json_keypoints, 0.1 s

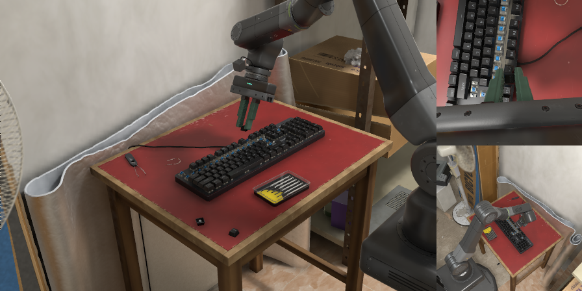R 597 21 76, -7 48 -88, 99 15 1, 16. Base. Camera -246 918 710, 63 -60 -49, -71 -71 -5
{"arm": {"points": [604.8, -36.3, 180.9, 579.2, 18.1, 75.5, 614.6, 23.4, 75.7]}, "base": [0.0, 0.0, 0.000]}

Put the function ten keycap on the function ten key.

{"arm": {"points": [590.6, -41.4, 166.3, 576.2, 16.7, 60.9, 609.1, 15.8, 61.1]}, "base": [-0.1, 0.2, 0.000]}
